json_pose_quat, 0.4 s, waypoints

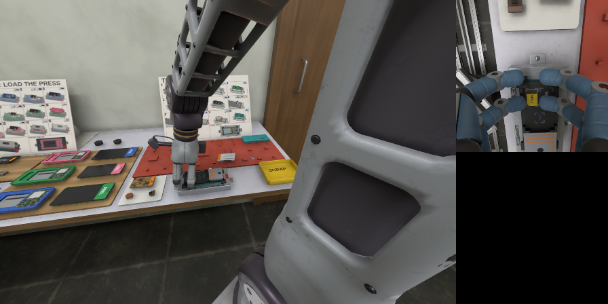R 657 8 38, 10 14 -99, 85 -53 1, 16, tips 18 -16 130, 18 16 131, -18 16 131, -18 -16 131. Base. Head -41 34. Camera 313 132 368, 63 -54 -56, -66 -76 0
{"arm": {"position": [0.657, 0.008, 0.038], "rotation": [0.036, -0.871, -0.484, -0.075], "gripper": 0.016, "thumb": [0.018, -0.016, 0.130], "index": [0.018, 0.016, 0.131], "middle": [-0.018, 0.016, 0.131], "ring": [-0.018, -0.016, 0.131]}, "base": [0.000, 0.000, 0.000], "head": [-0.714, 0.592]}

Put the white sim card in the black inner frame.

{"arm": {"position": [0.667, -0.028, 0.055], "rotation": [0.025, -0.955, -0.278, -0.097], "gripper": 0.030, "thumb": [0.018, -0.024, 0.130], "index": [0.018, 0.023, 0.131], "middle": [-0.018, 0.023, 0.131], "ring": [-0.018, -0.024, 0.131]}}
